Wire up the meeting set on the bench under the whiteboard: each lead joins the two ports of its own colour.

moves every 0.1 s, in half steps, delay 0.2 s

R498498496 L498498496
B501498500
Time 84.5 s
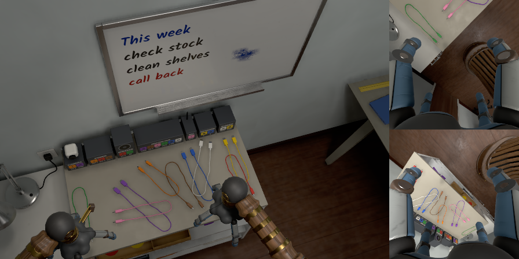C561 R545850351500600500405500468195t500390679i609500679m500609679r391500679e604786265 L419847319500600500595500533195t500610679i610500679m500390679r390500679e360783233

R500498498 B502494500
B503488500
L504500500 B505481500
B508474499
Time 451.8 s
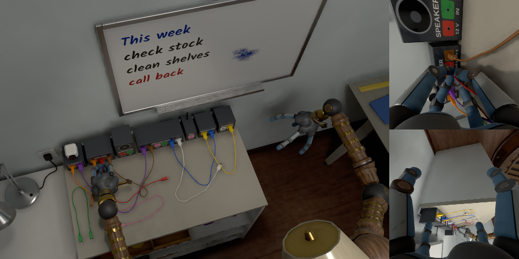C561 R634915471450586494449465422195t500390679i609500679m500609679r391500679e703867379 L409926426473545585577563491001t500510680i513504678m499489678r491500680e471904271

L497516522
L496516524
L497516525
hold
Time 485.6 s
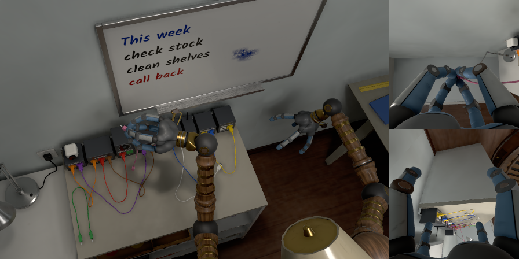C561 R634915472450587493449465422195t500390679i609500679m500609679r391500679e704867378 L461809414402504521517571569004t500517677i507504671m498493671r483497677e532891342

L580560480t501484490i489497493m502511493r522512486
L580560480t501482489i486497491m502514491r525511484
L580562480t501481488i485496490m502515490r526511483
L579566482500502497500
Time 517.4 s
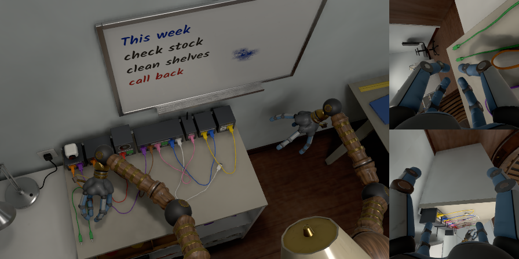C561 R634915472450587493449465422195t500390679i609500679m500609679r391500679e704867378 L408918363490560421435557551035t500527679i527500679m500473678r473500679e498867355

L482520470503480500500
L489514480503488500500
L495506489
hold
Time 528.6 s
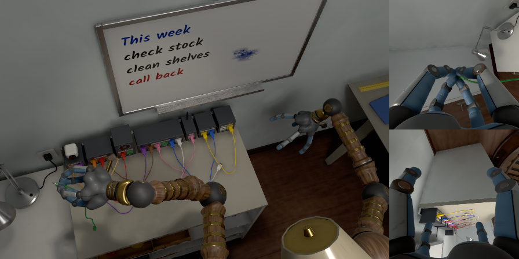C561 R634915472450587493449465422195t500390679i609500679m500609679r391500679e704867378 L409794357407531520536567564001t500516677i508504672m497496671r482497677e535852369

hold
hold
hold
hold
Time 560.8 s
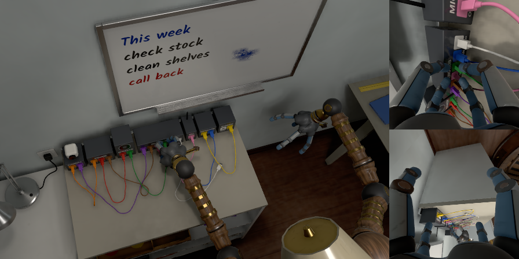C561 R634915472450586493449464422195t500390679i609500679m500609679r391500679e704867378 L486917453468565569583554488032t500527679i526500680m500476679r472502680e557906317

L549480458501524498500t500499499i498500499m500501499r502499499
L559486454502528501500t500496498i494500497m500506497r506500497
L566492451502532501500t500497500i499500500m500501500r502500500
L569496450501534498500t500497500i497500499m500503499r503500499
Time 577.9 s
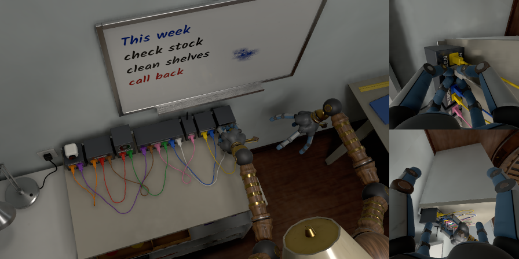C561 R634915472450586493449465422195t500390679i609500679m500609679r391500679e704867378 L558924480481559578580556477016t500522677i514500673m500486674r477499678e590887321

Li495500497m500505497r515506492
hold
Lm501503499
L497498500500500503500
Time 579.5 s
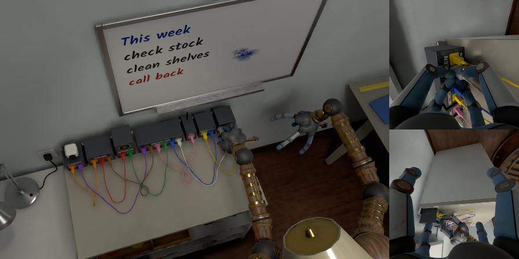C561 R634915472450587493449465422195t500390679i609500679m500609679r391500679e704867378 L558923480480560578579557477011t500521677i510502672m498490672r479497677e589886322

L496500502502500497500
L494500501505500493500
L494502501505500493500
L496502502502500494500
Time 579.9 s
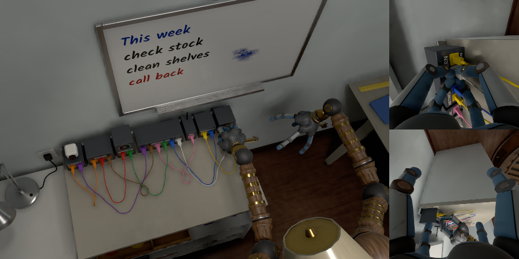C561 R634915472450586493449465422195t500390679i609500679m500609679r391500679e704867379 L558924480482559578580555477011t500521677i510502672m498490672r479497677e589887322

L496500502501500498500
L497500505r512510494
hold
hold
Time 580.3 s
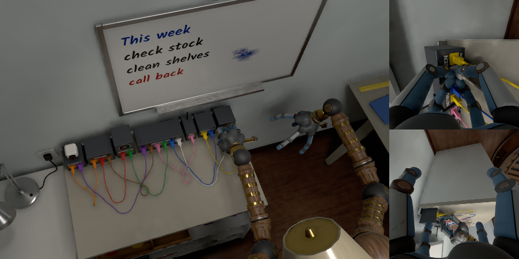C561 R634915472450587493449465422195t500390679i609500679m500609679r391500679e704867379 L558924480483559579581553477011t500521677i510502672m498490672r479497677e589887322

Lt501490495
Lt500491496i497498499r515503493
hold
hold
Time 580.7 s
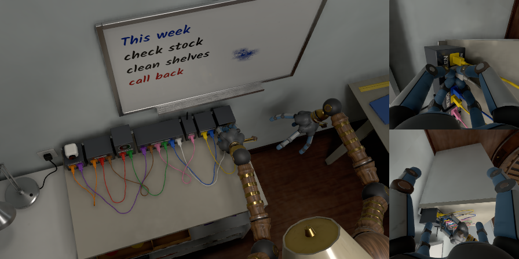C561 R634915472450587493449465422195t500390679i609500679m500609679r391500679e704867379 L557924481483559579581554477011t500521677i510502672m498490672r479497677e589887322

hold
hold
L497498500502500497500
L496498499503500492500
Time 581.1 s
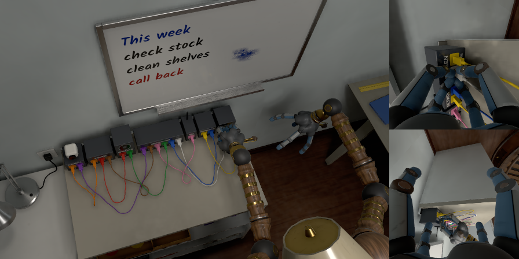C561 R634915472450587493449465422195t500390679i609500679m500609679r391500679e704867378 L557924481483559579581554477011t500520677i510501672m499490672r482494676e589887322

L495498497504500491500
L497496498504500491500
hold
L497498498
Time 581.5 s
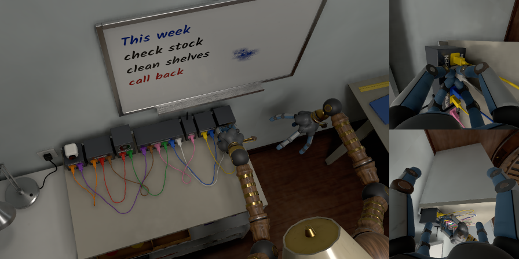C561 R634915472450587493449465422195t500390679i609500679m500609679r391500679e704867378 L557924480486559580584549479011t500520677i510501672m499490672r483493676e588888322

hold
hold
L498498499
hold
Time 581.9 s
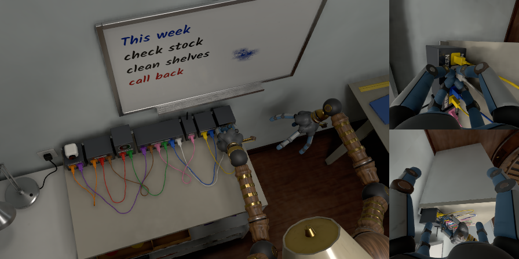C561 R634915472450587493449465422195t500390679i609500679m500609679r391500679e704867378 L557924480487559580585548479011t500520677i510501672m499490672r483493676e588888321

hold
L502498490
L505498479
L506496467500502500500t500495497i502499501m501498501r506508497
L505496457501506498500t500498499i506499503m501494503r501508500
L502498448500512497500t500497499i505499503m501495503r502508499e490530462
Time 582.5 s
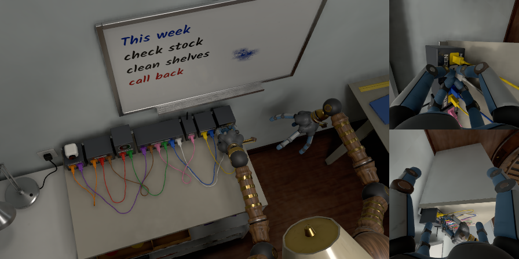C561 R634915472450586493449464422195t500390679i609500679m500609679r391500679e704867378 L558924477487558580585548478011t500520677i510501672m499490672r483493676e588891318

L495502441498516496500t500495498i501499501m500499501r505507498
L494506439496518495500t500493497i497499499m500503499r508505496
L495510445498520496500t500491495i495500497m500505497r510505495
L497516459498516496500t500491495i494500497m500505497r511505494
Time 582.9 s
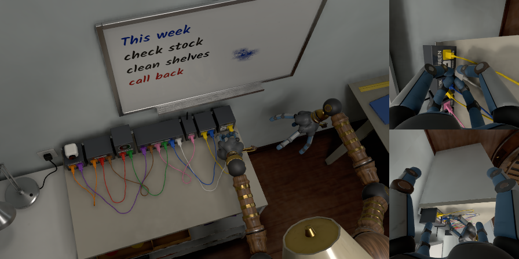C561 R634915472450586493449464422195t500390679i609500679m500609679r391500679e704867378 L558924464498560580583546468016t500522678i514500675m500486674r481495677e583900307

L497522473497510498500t500490494i494500496m500506496r512506493
L499520487498506499500t500493496i498499498m501502498r509507495
L498516496t500496498i501499500m501499500r504504498
Lt500499500i501499501m500499501r501502500
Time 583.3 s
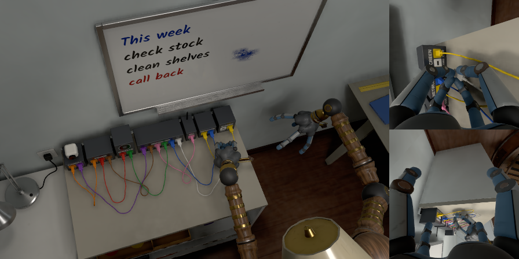C561 R634915472450587493449465422195t500390679i609500679m500609679r391500679e704867379 L558929458506561579581544461011t500520677i510501672m499490672r483493676e577905302

Lt500501500r499500500
Lt500501500i501500500m500499500r499501500
Lt500502500i502500500m500498500r498501500
Lt500502500i503500500m500497500r498501500
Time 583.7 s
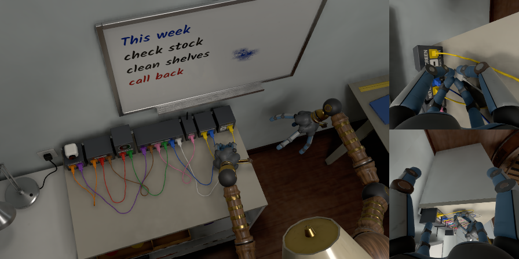C561 R634915472450587493449465422195t500390679i609500679m500609679r391500679e704867378 L558930458506561579581544460015t500522678i512501673m499488673r481492676e577905302

Lt500506500i508500501m500492501r493502500
Lt500507500i512500503m501488503r492504501
Lt500505501i512499505m501488505r492505502
Li510499504m501490504r495504502
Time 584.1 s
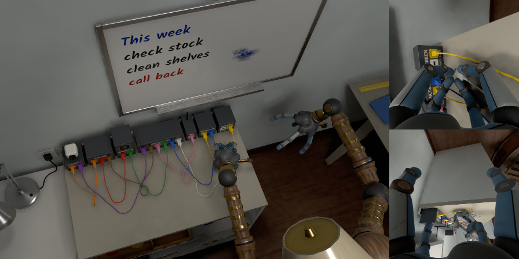C561 R634915472450587493449465422195t500390679i609500679m500609679r391500679e704867378 L558930458506561579581544460024t500526678i517501674m499483673r477494676e577905302

Lm500494503r497503502
Li504500501
L500498497m500498501r497503501
L500496497
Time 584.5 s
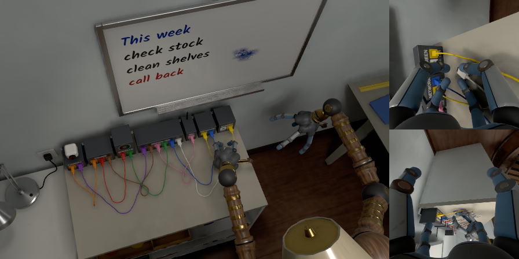C561 R634915472450587493449465422195t500390679i609500679m500609679r391500679e704867378 L558930458506561579581544460039t500530679i529500678m500471678r471498679e577905302

L500494497r497503500
Lr497503500
L500492497t500501500i501500500m500499500r497502500
L498482496r498501501
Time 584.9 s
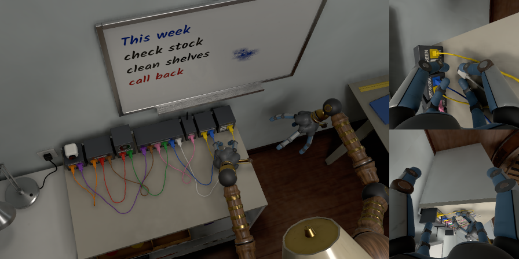C561 R634915472450587493449465422195t500390679i609500679m500609679r391500679e704867378 L558929458506561579581544460040t500530679i530500678m500471679r470501678e577905302

L498474496m500499500
L497474490502506504500r501498500
L495478482501514508500
L492486473501522513500
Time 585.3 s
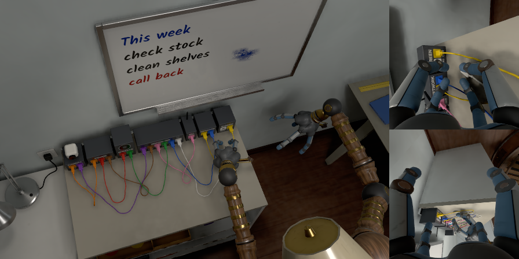C561 R634915472450586493449465422195t500390679i609500679m500609679r391500679e704867378 L558924457507560579578546458042t500531679i531500678m500470679r468501679e577905302

L492492470501526516500
L493494471502524514500r501500500e472516491
L494496474502520511500
L497498483500514507500
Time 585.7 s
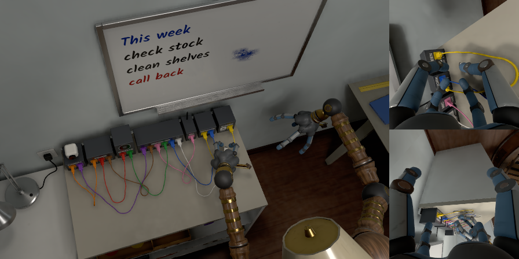C561 R634915472450587493449465422195t500390679i609500679m500609679r391500679e704867379 L557923451515561578564554446042t500531679i531500678m500469679r469500679e570910299

L497498493500506503500
L500498497500502500500
hold
hold
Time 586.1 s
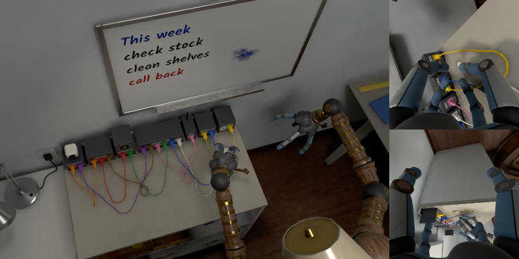C561 R634915472450586493449465422195t500390679i609500679m500609679r391500679e704867378 L557923449517561577560556443042t500531679i531500678m500469679r469500679e567911298

hold
L503512517500506500500
L508524535500510500500
L506530533500510500500
L506528523500508500500
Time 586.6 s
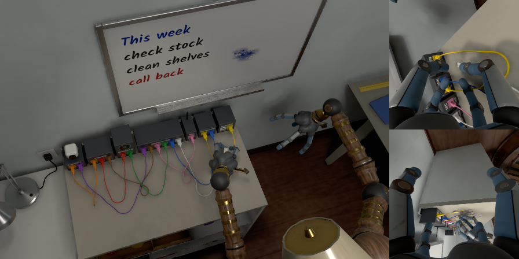C561 R634915472450587494449465422195t500390679i609500679m500609679r391500679e704867378 L558925452519561577558556441042t500531679i531500678m500469679r469500679e568909302

L502524511
L500516503
L500508497
Lt500498500i498500500m500502500r502501500
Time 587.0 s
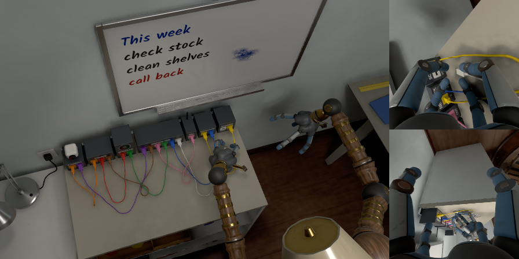C561 R634915472450587493449465422195t500390679i609500679m500609679r391500679e704867378 L559931457522562576555556438041t500530678i531500678m500469679r470499679e567909304

L498506499t500493500i493500500m500508500r508501500
L498506499t500498501i498500500m500502500r501502500
Lt500497499i494500497m500507497r506502497
L500504497t500493497i488500494m500512494r512502494
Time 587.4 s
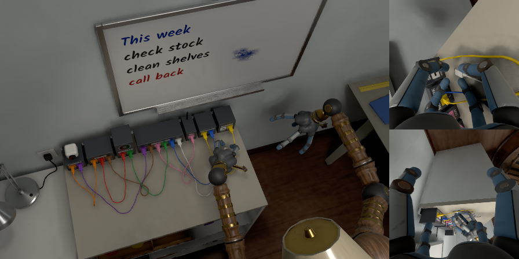C561 R634915472450586493449465422195t500390679i609500679m500609679r391500679e704867379 L559931457522562575555556438033t500525678i527500679m500473679r474498679e567909304

Lt500491496i485500494m500515493r514502494
Li489500496r512502495
Lt500495498i497500499m500503499r508504497
Lt500498500i504500503m500496503r503505499
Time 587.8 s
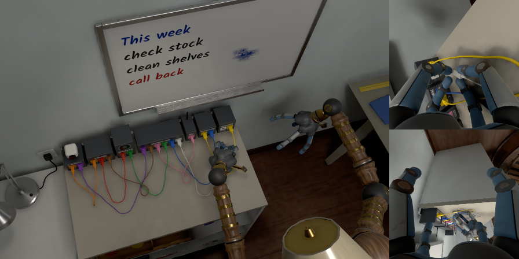C561 R634915472450587493449465422195t500390679i609500679m500609679r391500679e704867379 L559932457522562575555556438015t500521677i514500673m500487672r481495676e567909304

Lt500499500i506500504m500494504r501506500
Lr502505500
L498494499t500498499i502500501m500498501r503505499
L498486499
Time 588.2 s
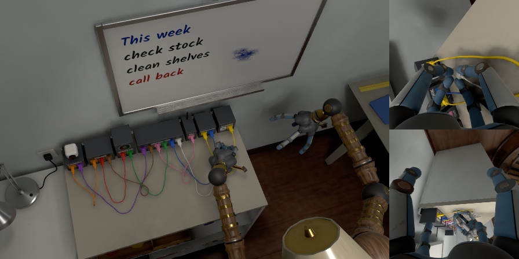C561 R634915472450587493449465422195t500390679i609500679m500609679r391500679e704867378 L559932457522562576556556438019t500522677i517500676m500483675r479495677e567909304

L500478497
L500474497
L500472497
L500472497
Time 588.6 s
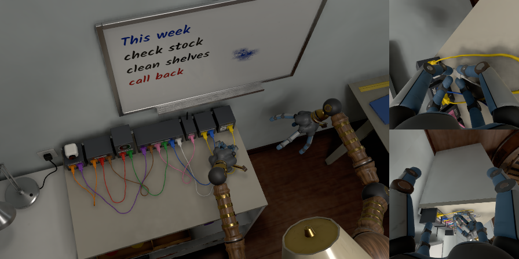C561 R634915472450587493449465422195t500390679i609500679m500609679r391500679e704867378 L559929457522562576555556438021t500523678i518500676m500482676r479496677e567908305

L500480500
hold
L500498497
L498498496
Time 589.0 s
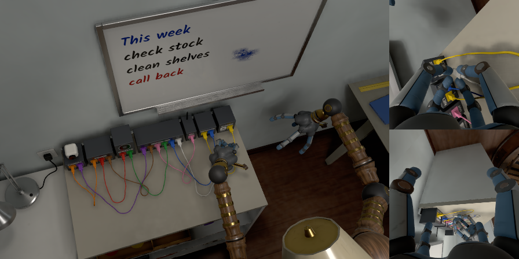C561 R634915472450587493449465422195t500390679i609500679m500609679r391500679e704867378 L559925457522562576555556438021t500523678i518500676m500482676r479496677e568907306

hold
hold
L502492504500488497500t500497499i499500500m500501500r505504498e523488506
L506486512502476494500t500496499r506504498e538482505
L509486516502472494500t500495498i497500499m500503499r507504497
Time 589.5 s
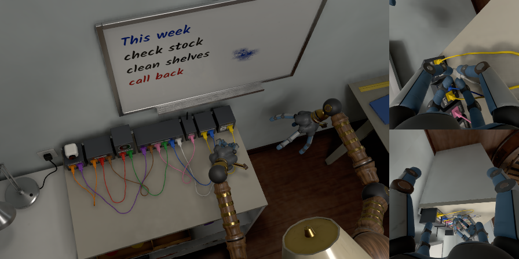C561 R634915472450587493449465422195t500390679i609500679m500609679r391500679e704867378 L559924458520562576558555440021t500523678i518500676m500482676r479496677e570907306

L506492516502470494500t500496498i499500499m500501499r505504497
L506496516502468494500t500495497i497500498m500502498r507504496
L506498516502468494500t500494497i496500498m500503498r508504496
L507498517502470494500t500493496i495500497m500505498r510505495
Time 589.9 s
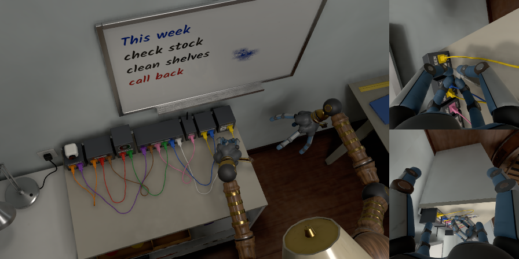C561 R634915472450587493449465422195t500390679i609500679m500609679r391500679e704867378 L560923462505560580573552456018t500522678i516500675m500484674r480496677e579903306

L505500518502470494500t500492496i495500497m500505498r511505494
L505502518503474495500t500491495i495500497m500506497r512506493
L503504517502480497500t500491495r512507493
L502502511502486497500i496499498m501504498r512508494
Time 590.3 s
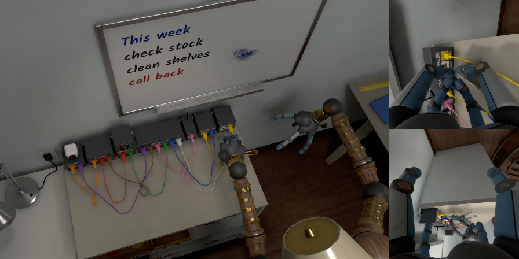C561 R634915472450587493449465422195t500390679i609500679m500609679r391500679e704867378 L561923467491559580583549474012t500521677i512501672m499489672r482494676e588896308

L499500504501490498500t500493497i499499500m501501500r509509496
L499500502t500497499i504499503m501496503r504509499
Lt500498499i506499503m501494503r502509499
Lt500497499r503509499
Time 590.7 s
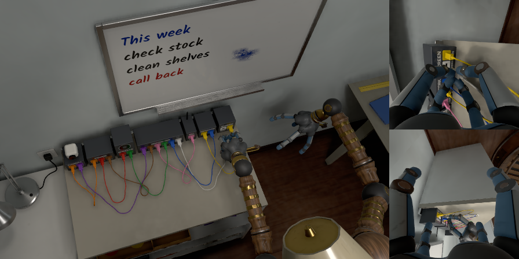C561 R634915472450587493449465422195t500390679i609500679m500609679r391500679e704867378 L561924469486558580586548480014t500521678i513501674m500488674r481495677e591893310

hold
Lm500499500r505506498
hold
L498498499
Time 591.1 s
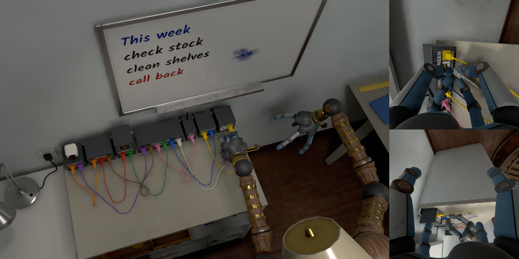C561 R634915472450587493449465422195t500390679i609500679m500609679r391500679e704867378 L561924469486558580585548480019t500523678i517500675m500484675r479497678e591893310

L494498513503498500500
L489498526506498499500
L489500529506498499500
L489500526504498498500t500494497i499500500m500501500r506505497
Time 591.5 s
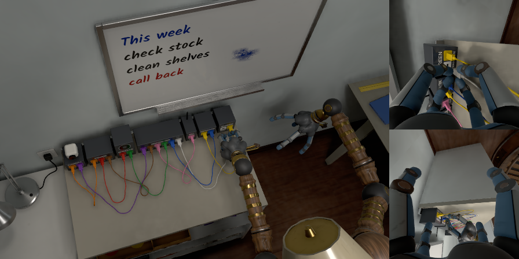C561 R634915472450587493449465422195t500390679i609500679m500609679r391500679e704867378 L560924473485557581586548482019t500523678i517500675m500484675r479497678e590892313

L493498517t500495497r505505497
L494496508
L498496503
Lm500499500
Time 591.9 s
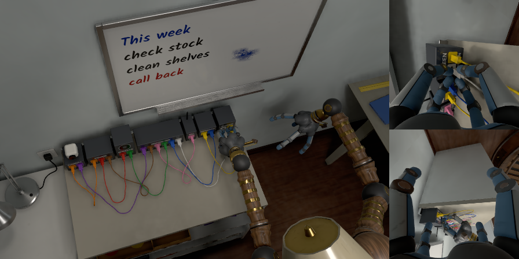C561 R634915472450587493449465422195t500390679i609500679m500609679r391500679e704867378 L558924477485556581586548484018t500522678i516500675m500485675r479497677e589890317

hold
hold
L497496500502500497500
L494494501503500492500
L494494501
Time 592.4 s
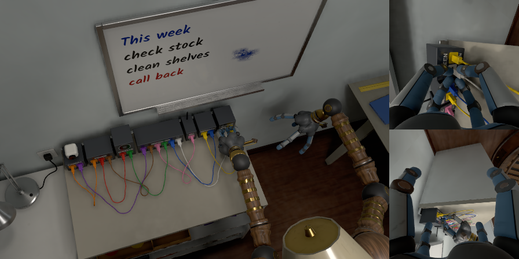C561 R634915472450586493449465422195t500390679i609500679m500609679r391500679e704867378 L558924478486555582587546484019t500522678i516500675m500484675r479497677e589890317

L497496500
hold
L498498499
hold
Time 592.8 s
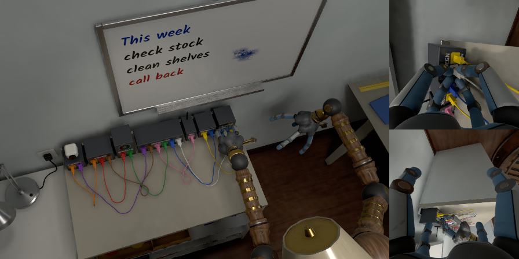C561 R634915472450587493449465422195t500390679i609500679m500609679r391500679e704867378 L558924478487555582588545484019t500522678i516500675m500484675r479497677e589890318

hold
L500498497500500503500t500494498i498500499m500503499r508505497e505492506
Lt500493497i496500498m500505498r510505496
L501500498499500504500t500496498i501500500m500500501r505505498
L498500499499500504500t500496498m500498501
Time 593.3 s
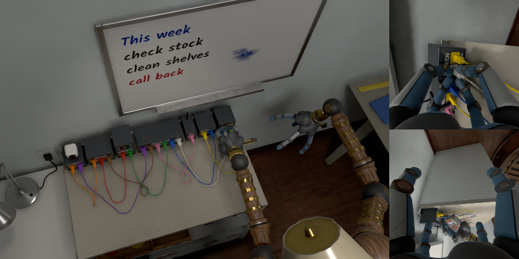C561 R634915472450587493449465422195t500390679i609500679m500609679r391500679e704867378 L558924478486555582587547484015t500522678i514500674m500487674r480496678e589890318

L498500499
L500500497499500502500
hold
hold
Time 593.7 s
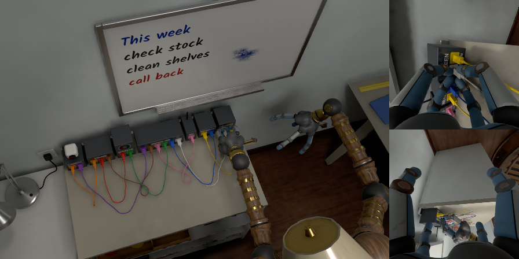C561 R634915472450587493449465422195t500390679i609500679m500609679r391500679e704867378 L558924478485556582586548483018t500522678i516500675m500484675r479496678e590890318

hold
hold
hold
hold
hold
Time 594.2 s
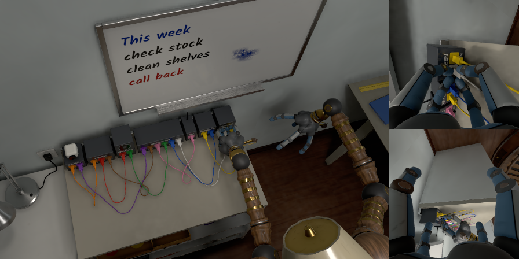C561 R634915472450587493449465422195t500390679i609500679m500609679r391500679e704867378 L558924478484556582586548483018t500522678i517500675m500484675r479496678e590889318

hold
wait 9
L500496497500498500500
L498496496500496500500
hold
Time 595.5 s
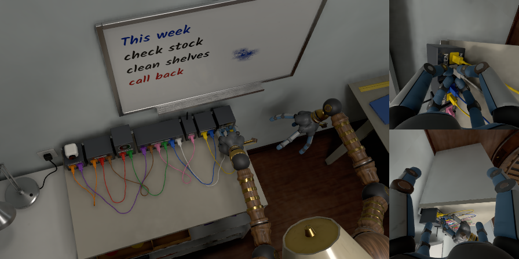C561 R634915472450587493449465422195t500390679i609500679m500609679r391500679e704867378 L558924478484556581586548484018t500522678i517500675m500484675r479496678e590889318

L498498499500498500500
hold
L497498500500498500500
L496500502
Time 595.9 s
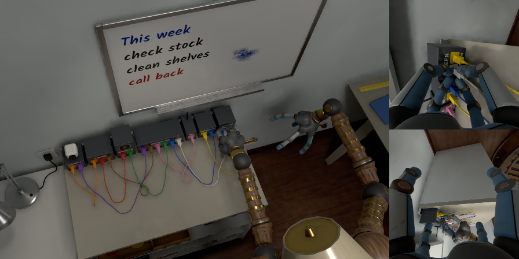C561 R634915472450587493449465422195t500390679i609500679m500609679r391500679e704867378 L558924478483556581586548485018t500522678i517500675m500484675r479496678e591888318

hold
L497498500t500495498i499500500m500501500r507505497
Lt500494497i497500499m500503499r509504496
Lt500493497i495500498m500504498r510504495
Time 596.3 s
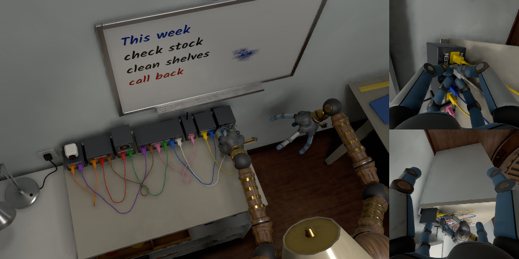C561 R634915472450587493449465422195t500390679i609500679m500609679r391500679e704867378 L557924478482556581586549486018t500522678i516500675m500485675r479496678e591888319

Lt500491496i495500497m500505497r511505494
Lt500490495i494500497m500506497r512506494
Lt500490494i494499496m500506496r513507493
Li495499497
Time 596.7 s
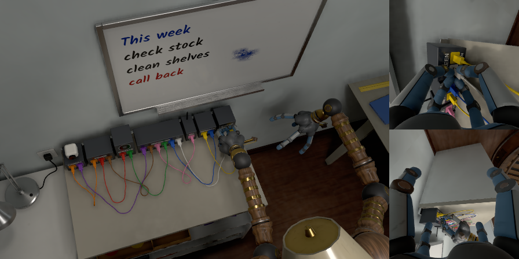C561 R634915472450587493449465422195t500390679i609500679m500609679r391500679e704867378 L558924479482556581586548486012t500521678i512501673m500489673r482494676e591888319

hold
Lt500492496i498498499m501502499r511509494
L500496497501498498500t500488494i493498496m501507496r516509491
L501498496502496497500t500486492i490498493m501510493r520510488
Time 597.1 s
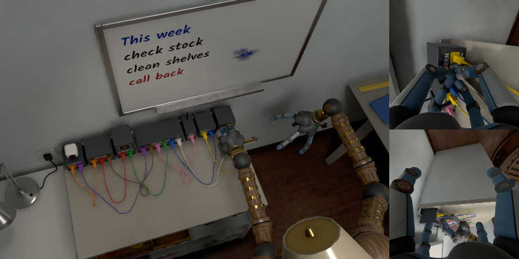C561 R634915472450587493449465422195t500390679i609500679m500609679r391500679e704867378 L557924479482556581586548486010t500520677i510502672m499490672r482494676e591888319

L501498496502492497500t500490495i496498498m501504498r513510493
L501496496502490497500t500494497i503497502m502497502r507511497
hold
hold
